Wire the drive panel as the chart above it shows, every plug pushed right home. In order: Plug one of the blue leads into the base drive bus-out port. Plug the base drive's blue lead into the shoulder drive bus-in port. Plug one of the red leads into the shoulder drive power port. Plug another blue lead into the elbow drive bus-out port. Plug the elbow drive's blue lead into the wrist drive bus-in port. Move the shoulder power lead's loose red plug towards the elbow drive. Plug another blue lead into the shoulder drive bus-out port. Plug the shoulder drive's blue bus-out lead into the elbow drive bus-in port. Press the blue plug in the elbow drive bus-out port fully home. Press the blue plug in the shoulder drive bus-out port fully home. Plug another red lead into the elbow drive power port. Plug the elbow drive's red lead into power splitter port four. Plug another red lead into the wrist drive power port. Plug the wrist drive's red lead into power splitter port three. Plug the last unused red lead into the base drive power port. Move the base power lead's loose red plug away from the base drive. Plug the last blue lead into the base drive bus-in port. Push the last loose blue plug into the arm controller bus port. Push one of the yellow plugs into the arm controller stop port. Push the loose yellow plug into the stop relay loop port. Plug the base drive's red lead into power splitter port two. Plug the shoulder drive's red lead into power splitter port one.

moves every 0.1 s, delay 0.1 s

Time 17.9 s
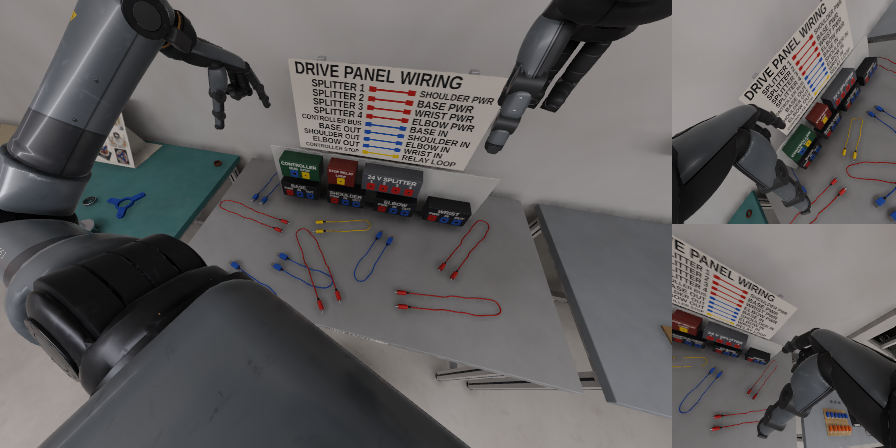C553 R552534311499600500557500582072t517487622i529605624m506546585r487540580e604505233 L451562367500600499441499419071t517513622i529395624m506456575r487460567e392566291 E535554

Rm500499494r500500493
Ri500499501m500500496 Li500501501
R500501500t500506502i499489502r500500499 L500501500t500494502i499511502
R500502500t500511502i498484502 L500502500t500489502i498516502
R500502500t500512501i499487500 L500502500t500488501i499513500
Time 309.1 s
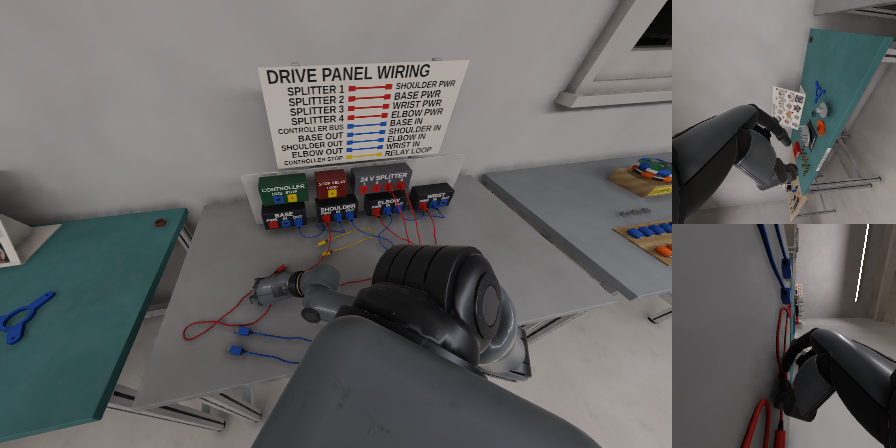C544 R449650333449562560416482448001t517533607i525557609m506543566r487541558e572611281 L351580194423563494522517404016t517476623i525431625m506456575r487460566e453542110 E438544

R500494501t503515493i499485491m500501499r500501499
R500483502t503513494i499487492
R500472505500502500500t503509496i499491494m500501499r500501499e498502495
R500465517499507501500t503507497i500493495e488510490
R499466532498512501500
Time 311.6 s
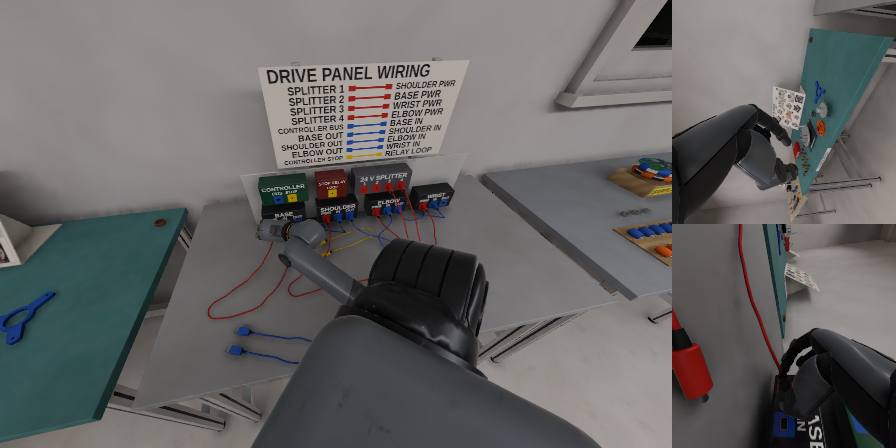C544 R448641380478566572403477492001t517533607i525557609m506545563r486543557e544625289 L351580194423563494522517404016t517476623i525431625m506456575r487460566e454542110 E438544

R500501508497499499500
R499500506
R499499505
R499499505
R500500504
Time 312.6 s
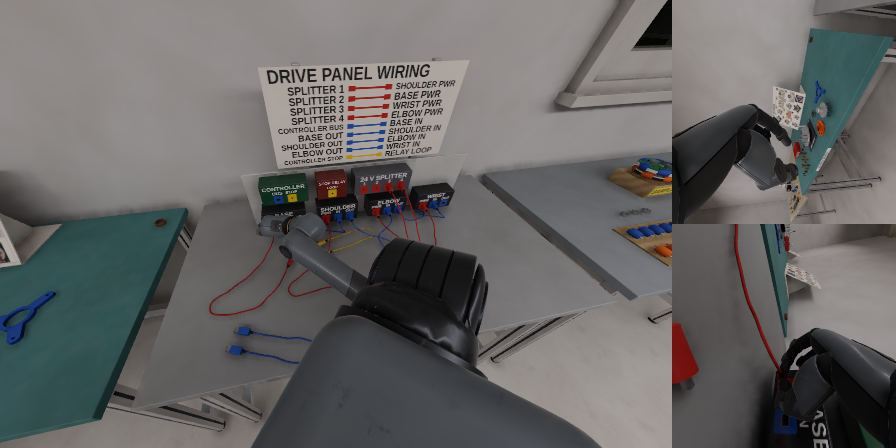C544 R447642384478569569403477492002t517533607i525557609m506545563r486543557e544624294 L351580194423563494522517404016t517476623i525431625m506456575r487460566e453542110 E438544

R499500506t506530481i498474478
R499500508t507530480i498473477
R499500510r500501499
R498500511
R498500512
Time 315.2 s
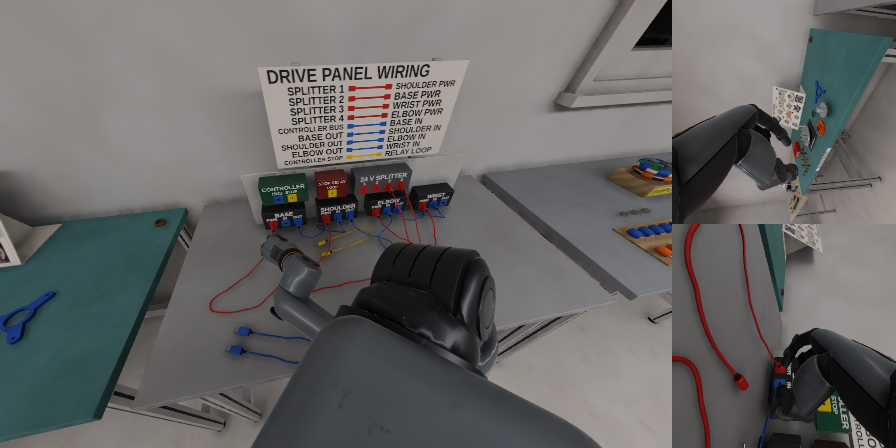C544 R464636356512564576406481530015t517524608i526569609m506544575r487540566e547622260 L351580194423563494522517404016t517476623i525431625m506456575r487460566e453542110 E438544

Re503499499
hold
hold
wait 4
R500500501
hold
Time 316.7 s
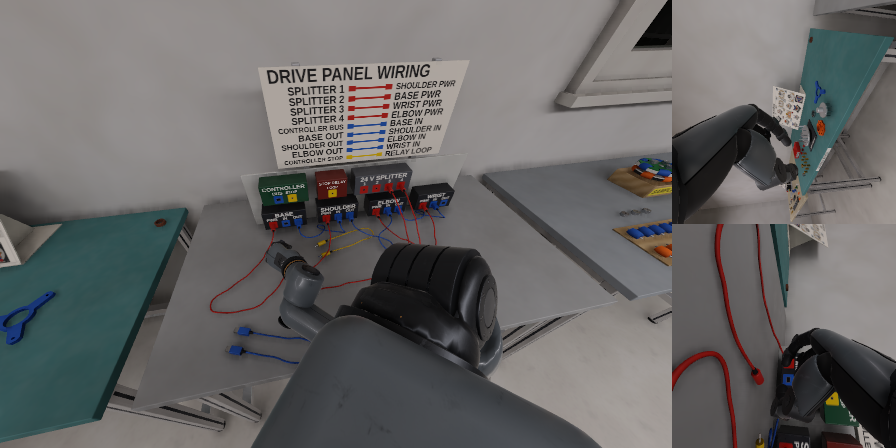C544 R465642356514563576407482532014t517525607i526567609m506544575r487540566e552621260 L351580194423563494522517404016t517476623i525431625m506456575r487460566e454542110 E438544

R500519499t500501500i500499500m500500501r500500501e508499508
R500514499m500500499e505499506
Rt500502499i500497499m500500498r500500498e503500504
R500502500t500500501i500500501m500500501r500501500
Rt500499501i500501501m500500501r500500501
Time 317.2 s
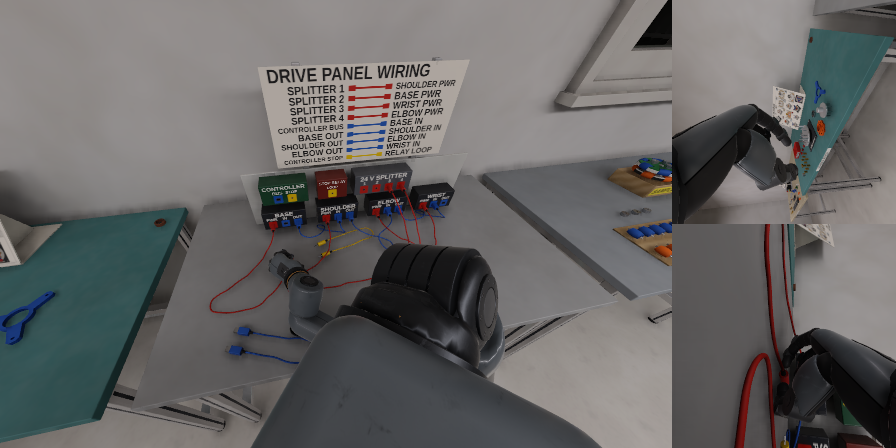C544 R466650355514563576407482532010t517528607i526565608m506544574r487540566e555620263 L351580194423563494522517404016t517476623i525431625m506456575r487460566e454542110 E438544

Rt500501501i500499501
R500501501t500504500i499495500
hold
Ri499495500
Rt500502500i499495500
Ri499495500
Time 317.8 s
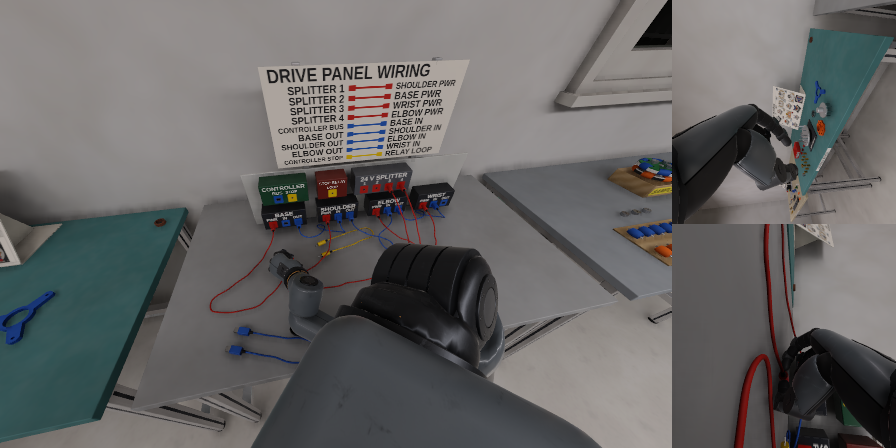C544 R465650355514563576407482532004t517531607i525561609m506544575r487540567e555620264 L351580194423563494522517404016t517476623i525431625m506456575r487460566e454542110 E438544

Rt500502500i499495500
Rt501500499i500499499r500500499
Rt501502498i500497497m500500497r500500497
Rt501504498i500496497
Rm500500497r500500497
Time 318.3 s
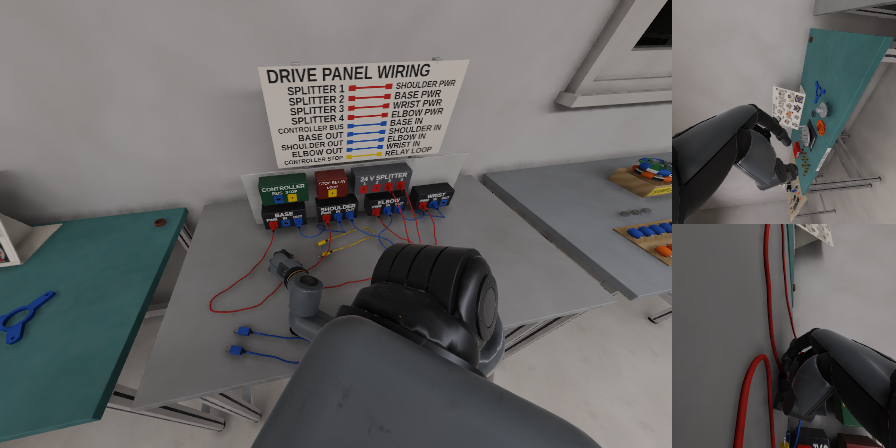C544 R465650355514563576407482532002t517532607i525558608m506544574r487540566e555620264 L351580194423563494522517404016t517476623i525431625m506456575r487460566e454542110 E438544

Rt501505499i500495499m500500497r500500497
Rm500500497r500500497
Rm500500497r500500497
Ri500495498m500500497r500500497
Rt501506498i500494497m500500497
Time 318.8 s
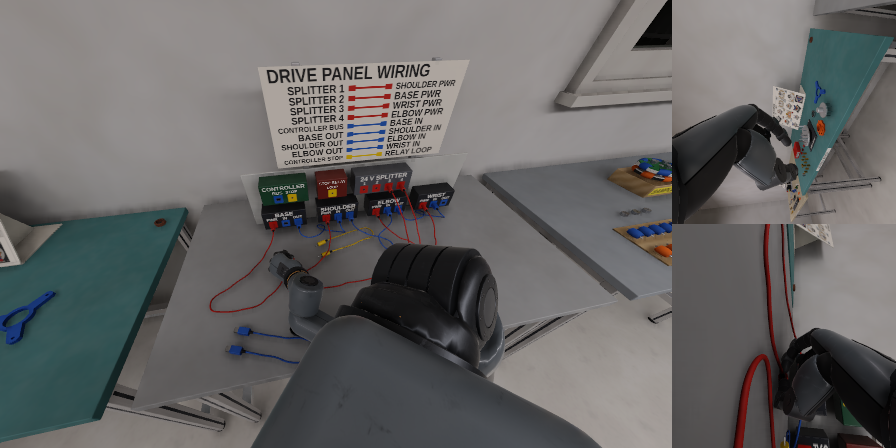C544 R465650355514563576407481532001t517533607i525557609m506544569r487540561e555620264 L351580194423563494522517404016t517476623i525431625m506456575r487460566e454542110 E438544

R501499501t501507497i500493496m500500497r500501498e503499504
R500494501m500500497r500501498e507498510
R499484500t501506498i500493497e512497520
R494475498t501504499i500495498m500501498r500501499e512497529
R479476493500498500500t501503499i500496498m500501500e496504526
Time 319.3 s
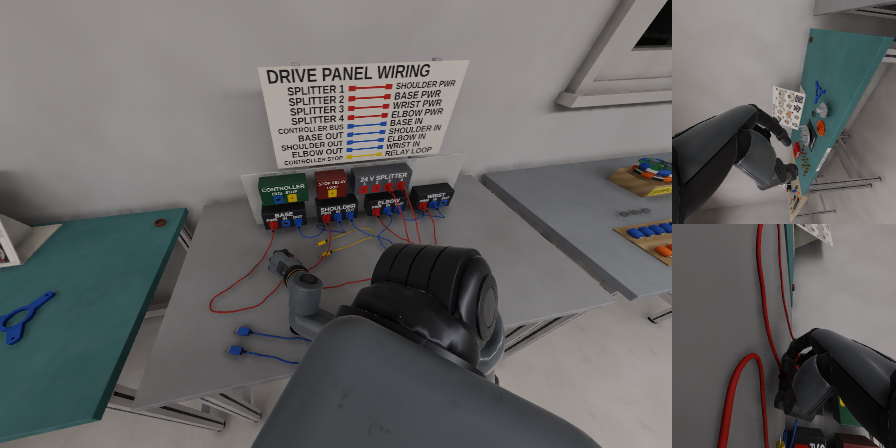C544 R465647355514563576407482532001t517533607i525557609m506544564r487541558e558620268 L351580194423563494522517404016t517476623i525431625m506456575r487460566e454542110 E438544

R462482488500497500500r500501500e477512518
R451490485500497500500m500500502r500500501e467515519
R447496483499496500500e465513525
R447499483500496500500e463511522
R448499484500496500500t501504499e461509521
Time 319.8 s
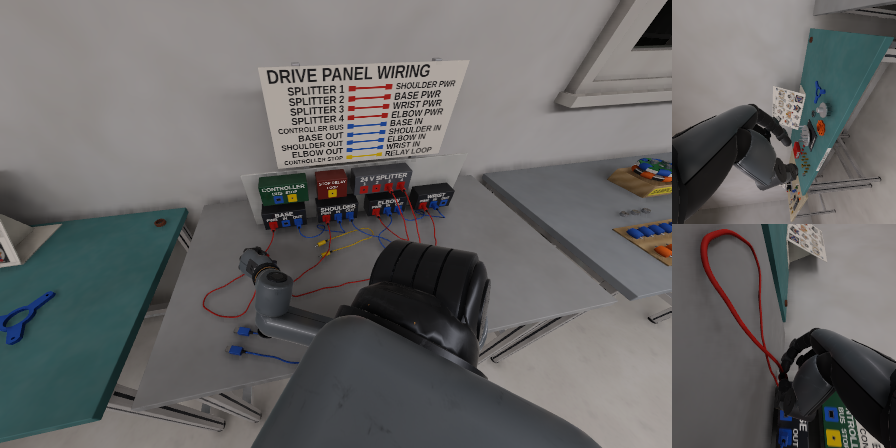C544 R445639349510563577406482527002t517533607i525557609m506545565r487542558e547625281 L351580194423563494522517404016t517476623i525431625m506456575r487460566e454542110 E438544

R447499483500495501500t501503499m500500499e460505523
R448501483500495500500t501504499e460503518
R453511485499496500500t501505498i499495497r500501499e465500515
R461520490499496500500t501506498i499494497m500500499e472499512
R479524506e487498511
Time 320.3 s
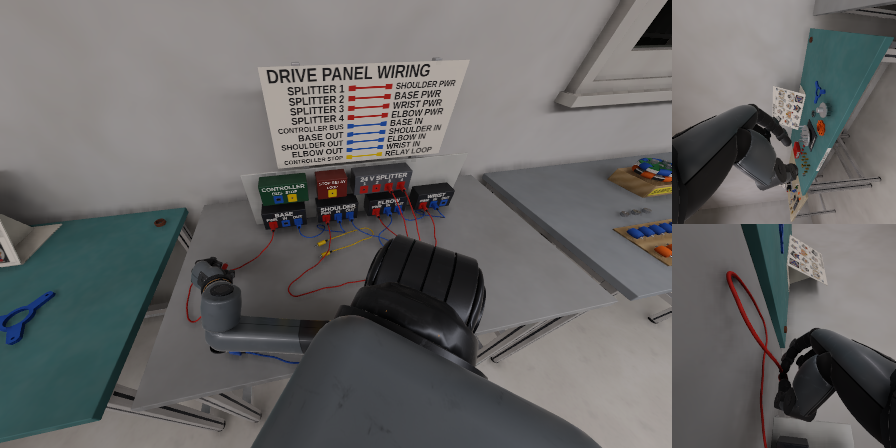C544 R417641341505563578404482521002t517533607i525557609m506545565r487542558e525627291 L351580194423563494522517404016t517476623i525431625m506456575r487460566e454542110 E438544

R495523521t502507497i500493496
R503515527i499492496
R503507523t502506498i500494497
R501502513t501502499i500498499
Rt500499500i500501500
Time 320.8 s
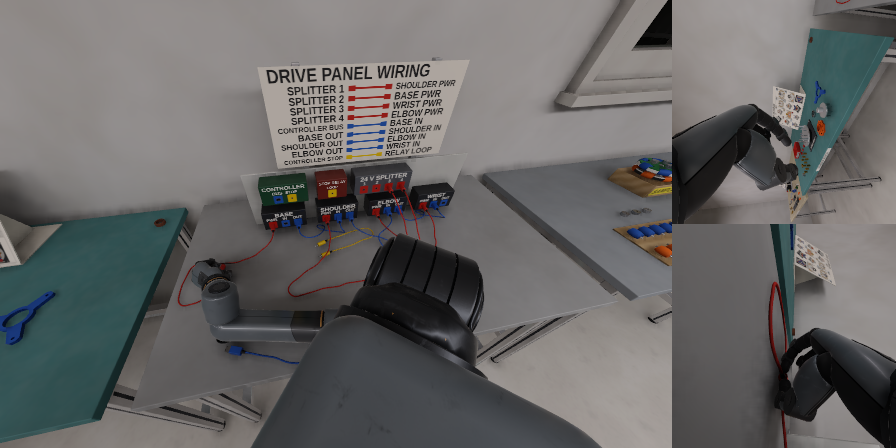C544 R412650349503563577403482519001t517533607i525557609m506545564r486543557e522626296 L351580194423563494522517404016t517476623i525431625m506456575r487460566e453542110 E438544

Rt500498500i500502500
Rt500498500i500502500
Rt500498500i500503500
Rt500496500i501507500m500500502r500499501
Ri500506500m500499505r500499505
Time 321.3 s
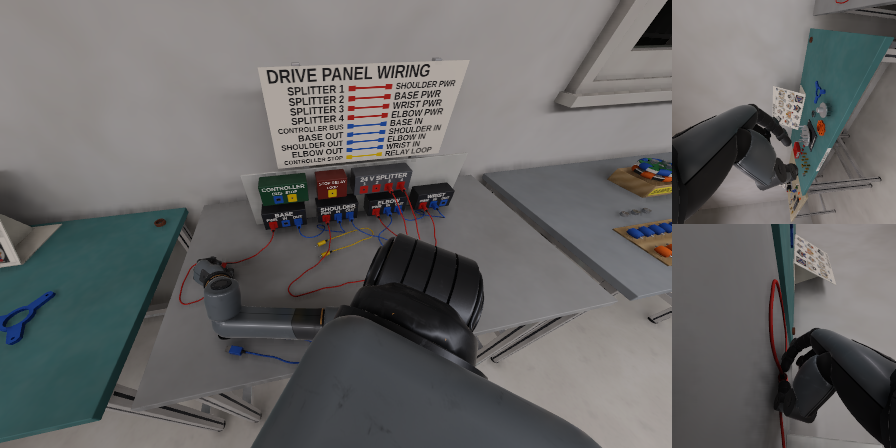C544 R412650350503563577403482519005t516531607i525559609m506545564r486543557e522626297 L351580194423563494522517404016t517476623i525431625m506456575r487460566e453542110 E438544

Rt500499500i500503499m500500506r500499505
Rt501500500m500500506r500499506
Rt501497500i500503500m500500506r500499505
R501499500t501496500i501504500
R501496500
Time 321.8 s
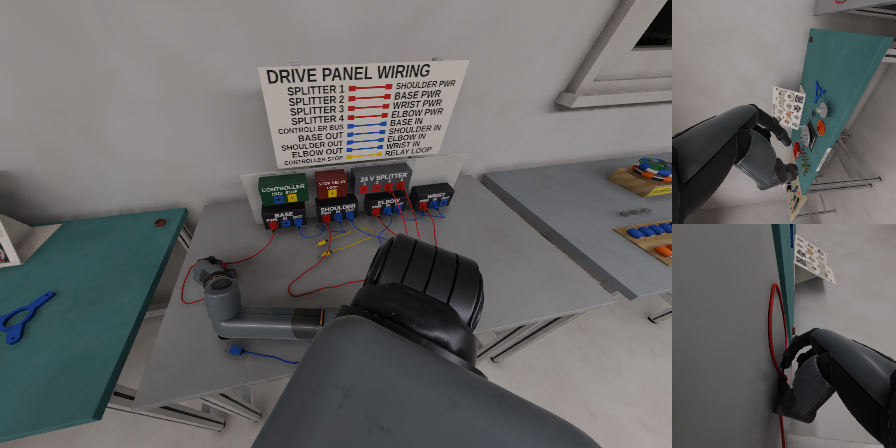C544 R412650350503563577403482519011t517527607i526565609m506544572r487541565e522626297 L351580194423563494522517404016t517476623i525431625m506456575r487460566e454542110 E438544

R500489500m500500501r500500501
R500481500
R500476500
R500477500
R500485500
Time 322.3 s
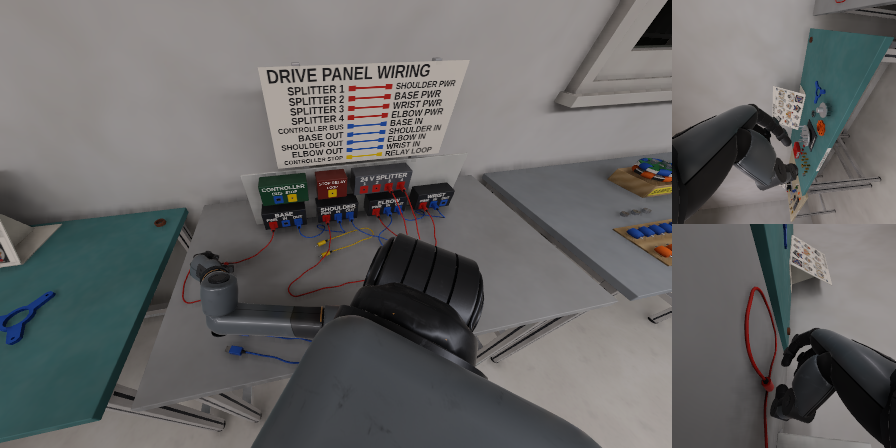C544 R413643350503563577403482519015t517524607i526569609m506544575r487541566e521626297 L351580194423563494522517404016t517476623i525431625m506456575r487460566e454542110 E438544

hold
hold
hold
hold
R500492500
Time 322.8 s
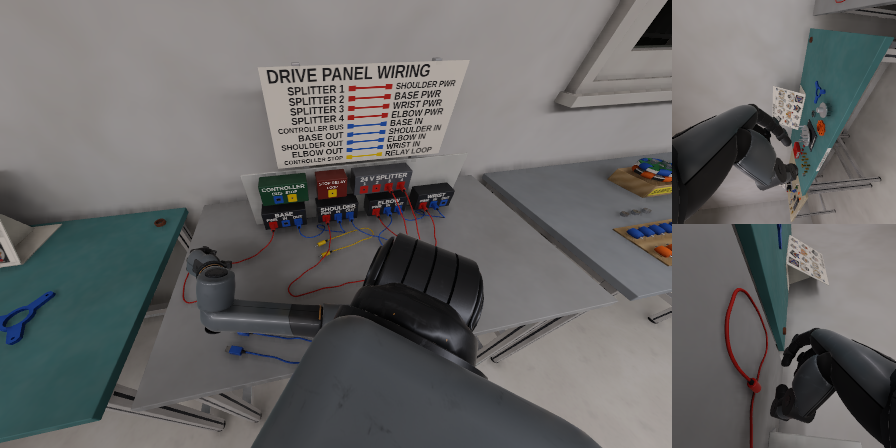C544 R412639350503563577403482519015t517524607i526569609m506544575r487541567e521626298 L351580194423563494522517404016t517476623i525431625m506456575r487460566e454542110 E438544

R500485500
R500483500
R501486500
R501491500
hold
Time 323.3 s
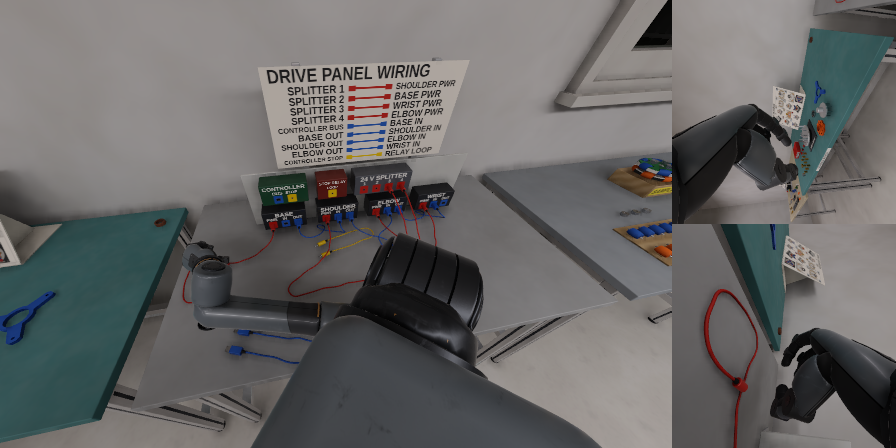C544 R412633350503563577403482518015t518524607i526569609m506544575r487541567e520626298 L351580194423563494522517404016t517476623i525431625m506456575r487460566e454542110 E438544

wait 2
Rt500499501i500501502
Rt499494508i500509510
Rt499481515i502522516
Rt500471513i503529512
Rt500471506i502523504
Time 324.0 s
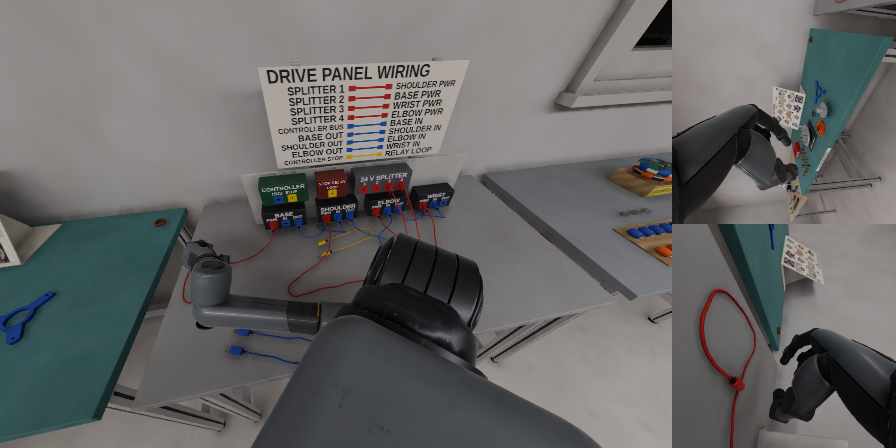C544 R413632350503563577403482519029t517517616i527580621m506544575r487541567e520626298 L351580194423563494522517404016t517476623i525431625m506456575r487460566e454542110 E438544

Ri501513499
Rt500491499
hold
hold
R511496487500490500500t500506502i499495501
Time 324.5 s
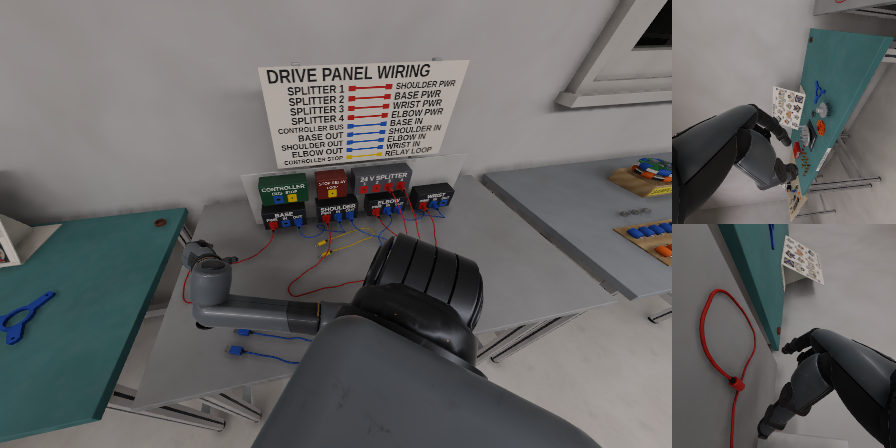C544 R413632350503563577403482519071t516487622i529603624m506544575r487541567e520626298 L351580194423563494522517404016t517476623i525431625m506456575r487460566e454542110 E438544

R522493472500479500500t500512502i499489500
R529491465500471500500t500514502i499490500e564488514
R531490464501467500500t500511500i499493499e569476526
R530492465500465500500t500509499i499492499
R527493467500464500500t500510500i499489500
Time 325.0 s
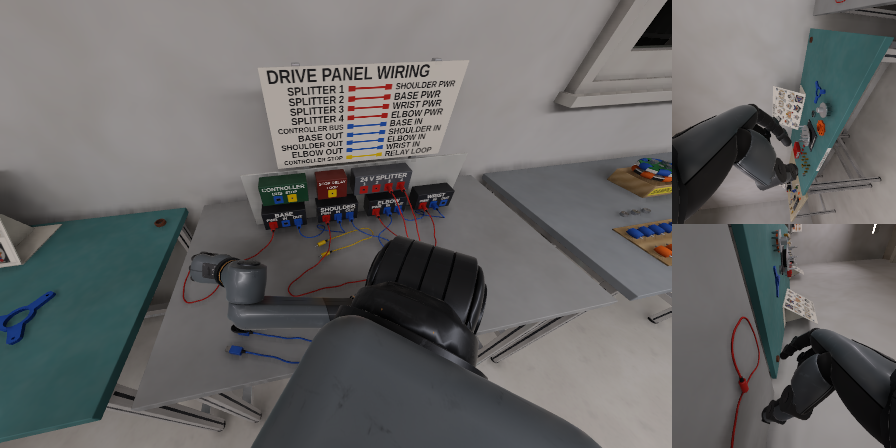C544 R422629337473562573404482480049t517502624i528591625m506544575r487541567e543621304 L351580194423563494522518404016t517476623i525431625m506456575r487460566e453542110 E438544

R526493468500463500500t500512500i499489500
R526493468499463499500t500511500i499488500
R527493467499464499500t500509500i499488500
R527492467499464500500t500507500i499495500
R526493466499466500500t500499500i500498500
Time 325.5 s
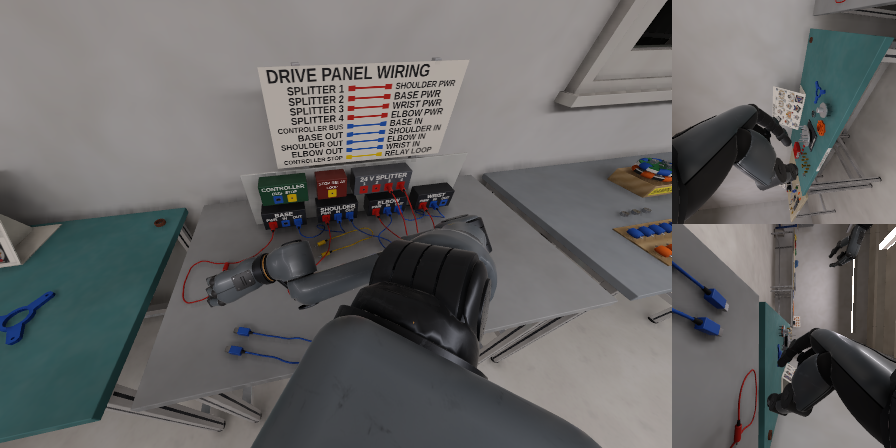C544 R435624318434563542436482425024t517517624i526573625m506544575r487541567e567584328 L351580194423563494522517404016t517476623i525431625m506456575r487460566e453542110 E438544

R525496467500471499500t500502499i499493499m500500499r500500499
R520502474500480499500t500501500i500498500m500500501r500499500
R514506482499489500500t500505500m500500501
R507505491t500503500i500498500m500500501
R503503497500498500500t500507499i499492498m500500497r500501498
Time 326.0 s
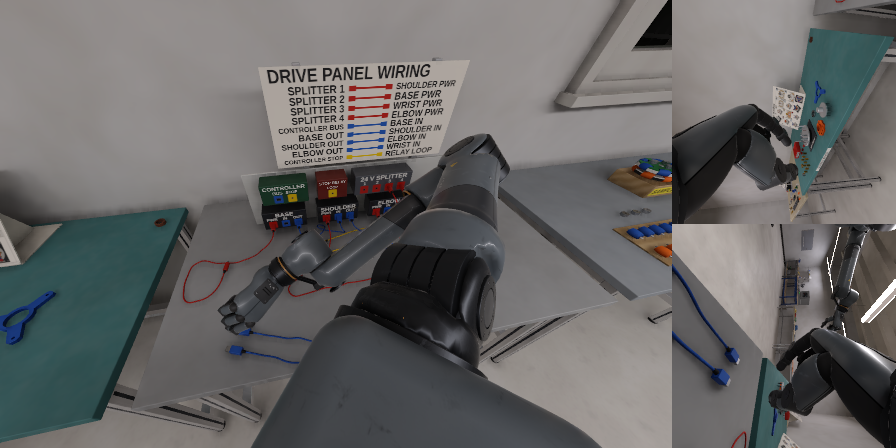C544 R446624302423563509474482405018t517521624i525568625m506544575r487540566e563554339 L351580194423563494522517404016t517476623i525431625m506456575r487460566e454542110 E438544

Rt500501500i500501500m500500499r500501500
R499500500r500500501
Rm500500501
Rm500500501
R501502501t500501500i500499500
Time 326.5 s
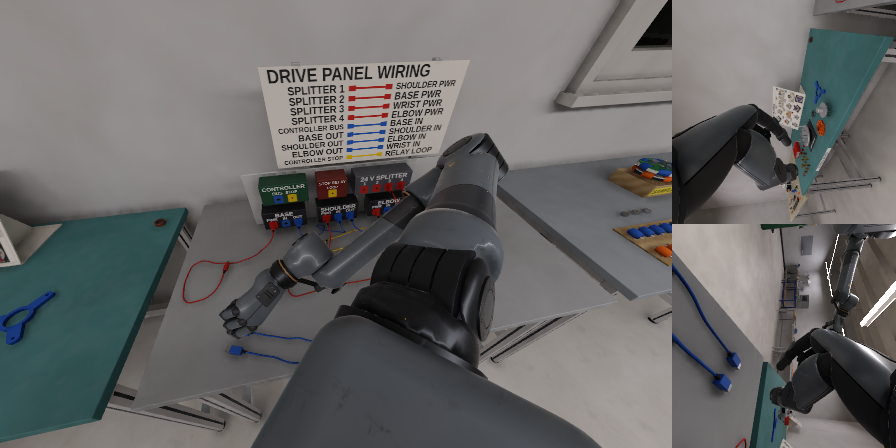C544 R446624301423563508476482405015t517524623i525568625m506544574r487540567e563554339 L351580194423563494522517404016t517476623i525431625m506456575r487460566e454542110 E438544

R499512502499500500500i500499500
R497523503497500500500
R496531504496500499500
R496536505496500499500
R497534503497499500500
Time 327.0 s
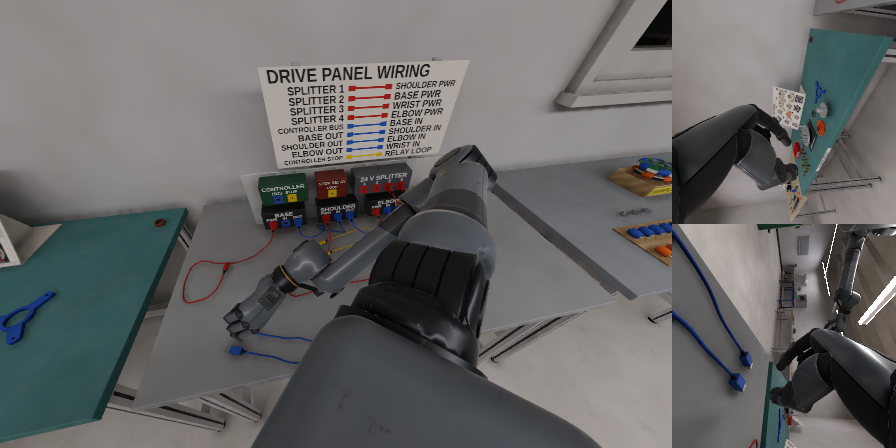C544 R445633302423563506475479405014t517525623i525568625m506544575r487540567e560561340 L351580194423563494522517404016t517476623i525431625m506456575r487460566e454542110 E438544

R499529501
R500522500
R500515500500500499500
R500508500
hold
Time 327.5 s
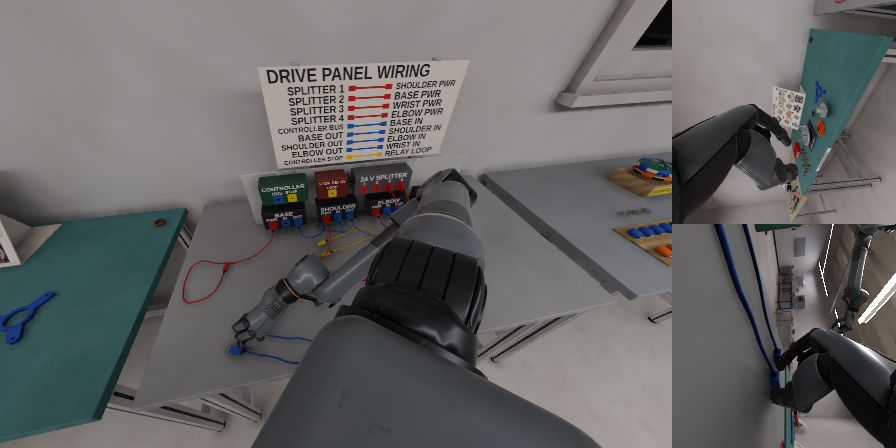C544 R444647303423563504476476406014t516525623i525568625m506544575r487540567e557572340 L351580194423563494522517404016t517476623i525431625m506456575r487460566e453542110 E438544

hold
Rt503502501i500497500
Rt503504501i500495500
Rt503504500i500495500
Rt503506500i500495500
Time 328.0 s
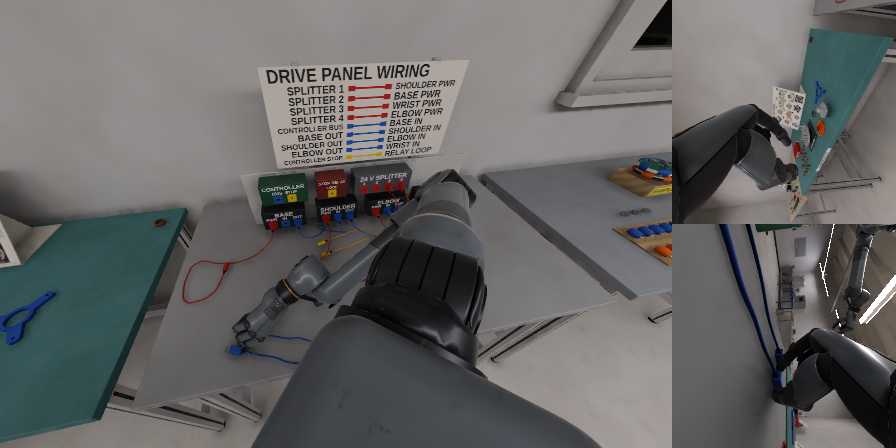C544 R444647303423564504476477406010t514528624i525564625m506544575r487540567e557572340 L351580194423563494522517404016t517476623i525431625m506456575r487460566e453542110 E438544

Rt503506500i500495500
Rt503505500i500494500
hold
Rt502505499i499495498m500500499r500500499
Rt502510497i499491496m500500497r500500497
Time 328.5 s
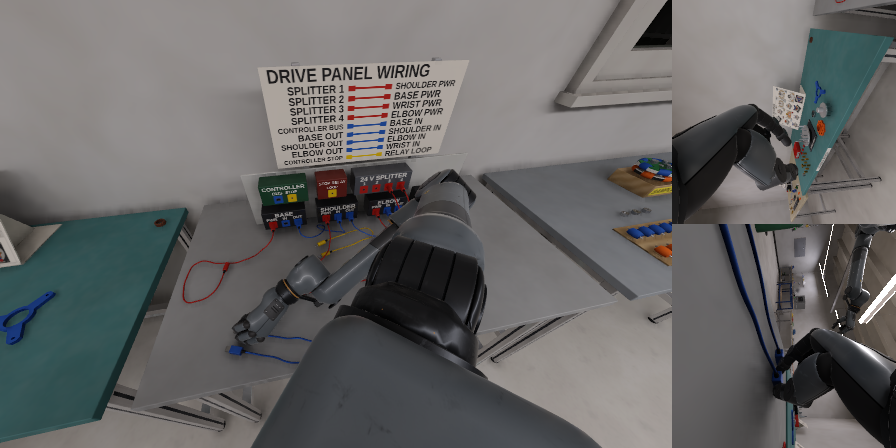C544 R444647303423564504476476406004t515532624i525559626m506544575r487540567e557572340 L351580194423563494522517404016t517476623i525431625m506456575r487460566e453542110 E438544

Rt503514495i499487494
Rt503513496m500500497r500500497
Ri499486495m500500497r500500497
Rm500500497r500500497
Rm500500497r500500497
